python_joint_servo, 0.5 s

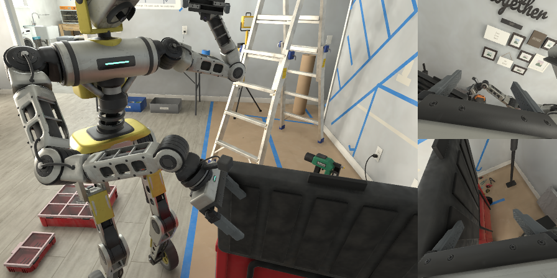R joints 48 6 -41 74 -141 63 2, 606 31 927, 50 50 -71, 63 -77 -10, 110. L joints 36 66 45 143 -70 76 34, 267 220 1349, 75 -66 -7, -65 -75 10, 110. Torso joints 439. Camera 891 -322 1337, -67 60 -45, 66 75 2
right.servo_j([0.830, 0.106, -0.724, 1.296, -2.459, 1.107, 0.032])
right.gripper.move(0.110)
left.servo_j([0.629, 1.146, 0.785, 2.488, -1.226, 1.323, 0.600])
left.gripper.move(0.110)
torso.move(0.439)

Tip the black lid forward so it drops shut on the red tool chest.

right.servo_j([0.838, -0.004, -0.815, 1.379, -2.555, 1.180, 0.163])
left.servo_j([0.628, 1.145, 0.786, 2.488, -1.225, 1.324, 0.599])
